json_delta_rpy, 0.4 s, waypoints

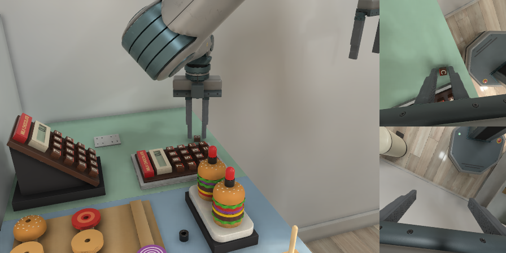R 317 -307 201, 0 0 -100, 0 100 0, 128. L 447 281 23, 0 0 -100, -58 -81 0, 29. Base. Camera -257 807 460, 74 -52 -43, -58 -81 0

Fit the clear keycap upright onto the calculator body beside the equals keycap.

{"right": {"position": {"x": -0.1, "y": 0.1, "z": 0.0}, "rotation": {"roll": 0.1, "pitch": -0.1, "yaw": 0.0}}, "left": {"position": {"x": -0.4, "y": 0.4, "z": -2.9}}, "base": {"forward": -0.1, "left": 0.0, "turn_left": 0.0}}
